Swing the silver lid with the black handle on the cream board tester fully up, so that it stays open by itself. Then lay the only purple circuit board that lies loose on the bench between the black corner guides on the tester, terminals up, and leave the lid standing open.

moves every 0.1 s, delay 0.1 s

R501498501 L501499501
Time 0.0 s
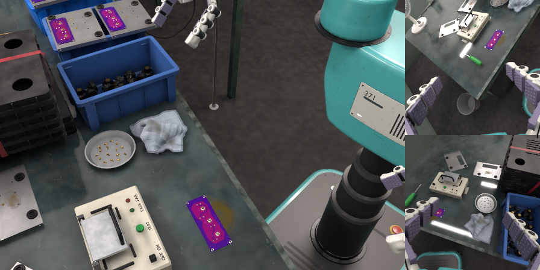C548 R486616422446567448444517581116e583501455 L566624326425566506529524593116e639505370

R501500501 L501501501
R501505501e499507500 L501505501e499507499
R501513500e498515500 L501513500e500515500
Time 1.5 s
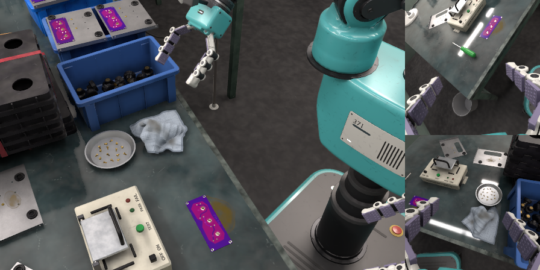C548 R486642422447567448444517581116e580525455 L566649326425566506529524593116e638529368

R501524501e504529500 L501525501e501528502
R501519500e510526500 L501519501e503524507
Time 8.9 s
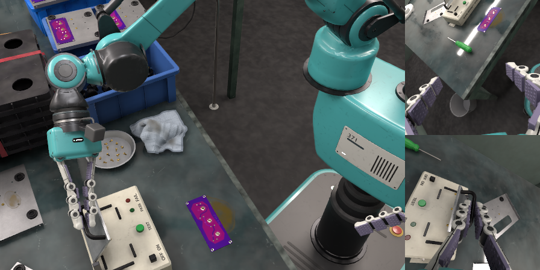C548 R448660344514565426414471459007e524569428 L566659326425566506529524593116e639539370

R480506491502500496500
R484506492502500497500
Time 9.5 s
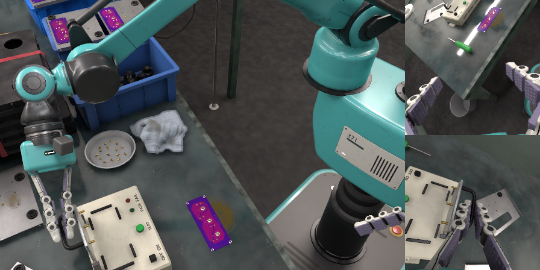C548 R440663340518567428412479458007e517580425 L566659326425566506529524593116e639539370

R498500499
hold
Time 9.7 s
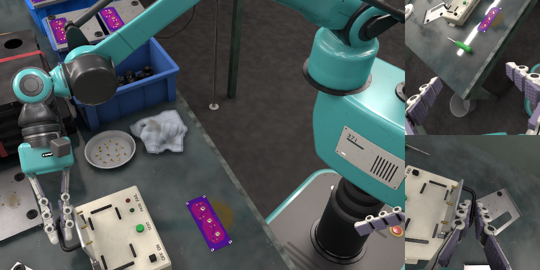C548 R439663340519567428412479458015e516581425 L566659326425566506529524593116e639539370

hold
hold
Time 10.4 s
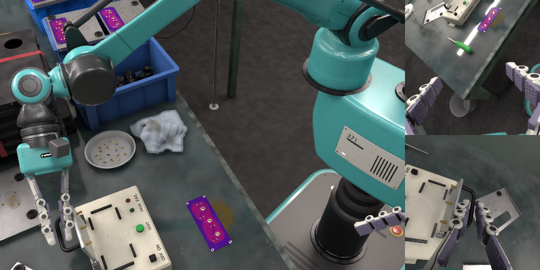C548 R439663340518567428412479458013e516581425 L566659326425566506529524593116e639539370

R501462509500500500503
R508462511500500499500
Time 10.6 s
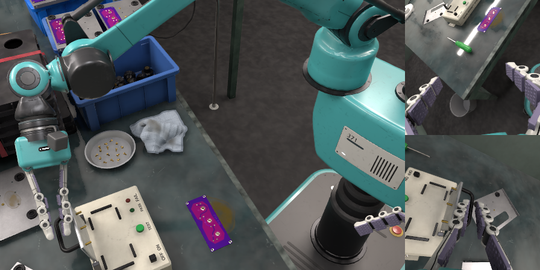C548 R438658341518567428412479458013e517579425 L566659326425566506529524593116e639539370

R518467513500500498509
R534479516501499497500
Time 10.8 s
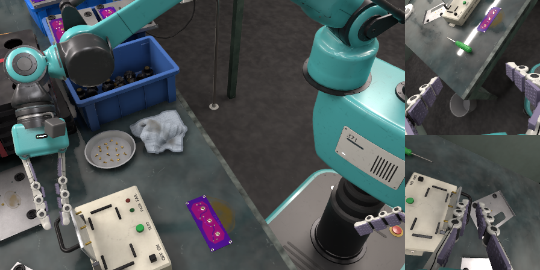C548 R439652342519567428412479458021e519576427 L566659326425566506529524593116e639539370

R549490519501499495508
R561501522501499494500
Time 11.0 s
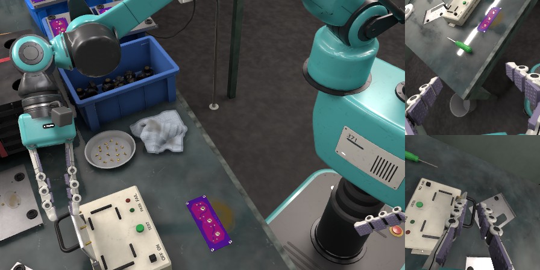C548 R444649345520567428411481458026e522571428 L566659326425566506529524593116e639539370

R567510523501500494507
R569518524501499493500
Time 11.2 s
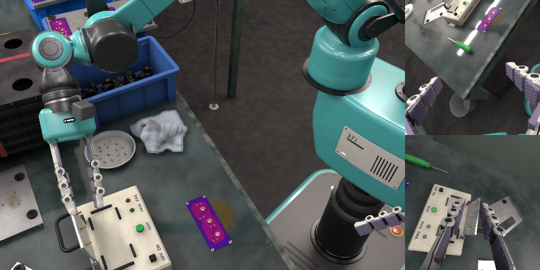C548 R451649347522566428411483457031e526565430 L566659326425566506529524593116e639539370

R570523524502499493508
R569527524502499493500
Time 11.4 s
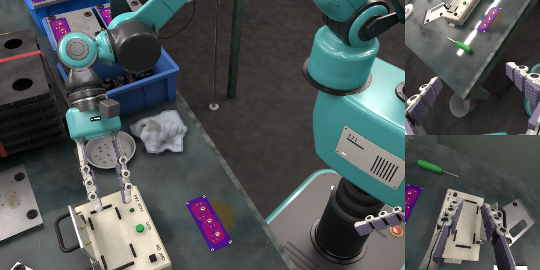C548 R464653352524566429410487457041e531560432 L566659326425566506529524593116e639539370

R568528523502499493509
R568529523502499493500
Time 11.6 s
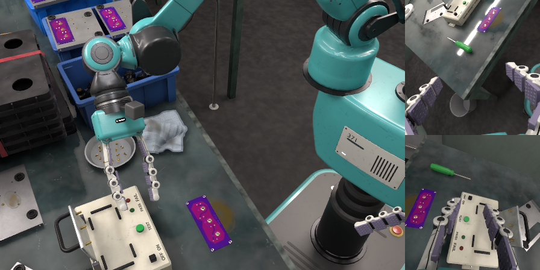C548 R475657355526565429410490457049e534557433 L566659326425566506529524593116e639539370

R567530523502499493505
R562535522502499494500
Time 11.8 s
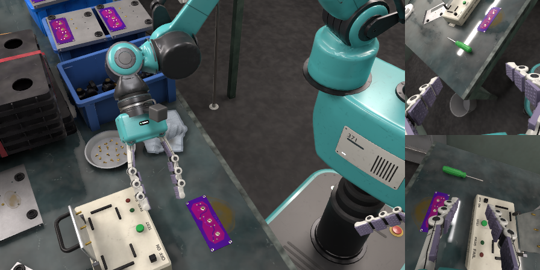C548 R485662359529565430410494457058e536556433 L566659326425566506529524593116e639539370

R554540519502499494500
R540542514
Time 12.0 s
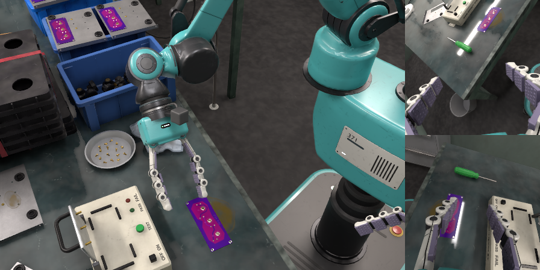C548 R495668362531564430410497457060e537555434 L566659326425566506529524593116e639539370

R526541509
R514534505
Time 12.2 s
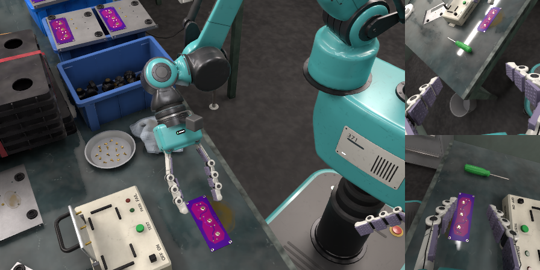C548 R501674364532564430410499457060e534557432 L566659326425566506529524593116e639539370

R507526503
R503515501
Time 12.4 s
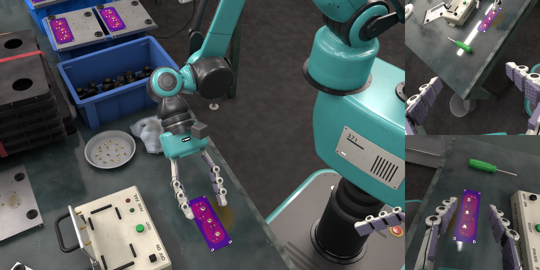C548 R503680365533564431410500457060e531561431 L566659326425566506529524593116e639539370

hold
hold
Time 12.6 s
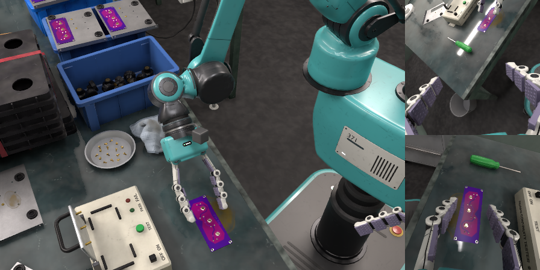C548 R503683365533564431410500457060e529563430 L566659326425566506529524593116e639539370

hold
hold
R501500501
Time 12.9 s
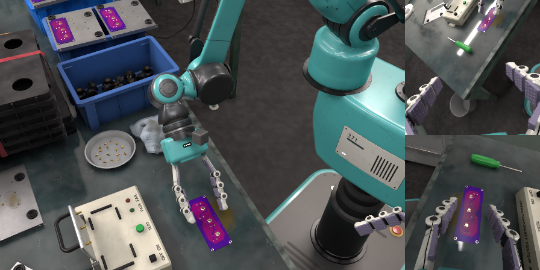C548 R504683365533564431410500456060e528564429 L566659326425566506529524593116e639539370

R501502500
R501504500
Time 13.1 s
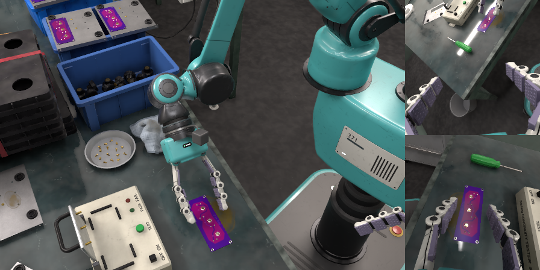C548 R504683365533564431410500456060e528564429 L566659326425566506529524593116e639539370

R500506500
R500506500
